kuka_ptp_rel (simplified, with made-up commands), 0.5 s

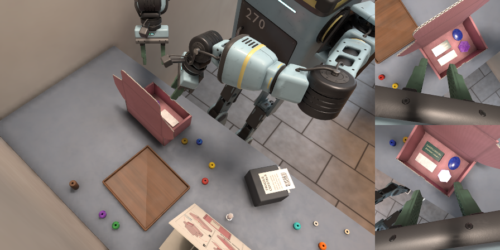R joints 58 39 -40 113 70 -99 0, 444 -174 249, 16 31 -94, 83 -56 -5, 55. L joints 111 20 -102 99 87 -65 43, 479 3 288, 28 -22 -93, -61 -79 1, 35. Torso joints 517. Base. Camera 818 424 976, -37 -37 -86, -79 60 8

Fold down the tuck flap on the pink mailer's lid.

R: PTP_REL {A1 18.43, A2 -10.84, A3 -6.09, A4 -31.73, A5 12.42, A6 -3.51, A7 -43.08}
L: PTP_REL {A1 -9.64, A2 -1.43, A3 14.81, A4 -20.73, A5 11.71, A6 -7.31, A7 -57.00}
